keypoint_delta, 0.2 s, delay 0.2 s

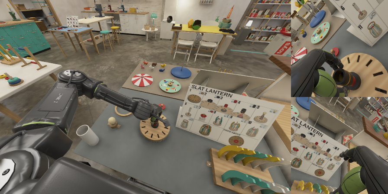R 423 219 133, 1 100 1, 53 -1 85, 96, tips 15 -12 123, 21 106 124, 4 106 125, -13 107 122, -28 104 102. L 59 509 311, -1 100 1, -57 0 -82, 43, tips 15 -18 124, 24 -76 126, 6 -76 125, -10 -41 66, -21 -39 59. Base. Head 17 46. Camera 1415, 0 72 70, 100 0 0

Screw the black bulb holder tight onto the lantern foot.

R501500500 L500500501551500494447500503t500500500i500501500m500501500r500500500l500499499 B500500500 E499500
